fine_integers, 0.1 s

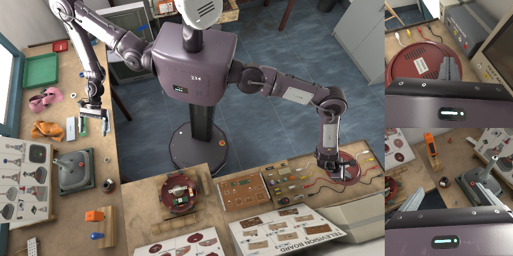R 347 -438 305, 82 7 -57, 9 -100 0, 110. L 179 838 129, 1 82 -58, 100 -1 0, 1. Base. Camera 614 180 1255, -39 -14 -91, -27 96 -3
34724,-43763,30528,-27496,-1229,-14326,11000,17859,83789,12886,-16527,-16424,-8600,86,0,0,0

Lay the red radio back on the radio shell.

34686,-43793,30520,-27490,-1225,-14327,11000,18417,82150,15341,-17232,-15787,-8981,1,6,-16,1
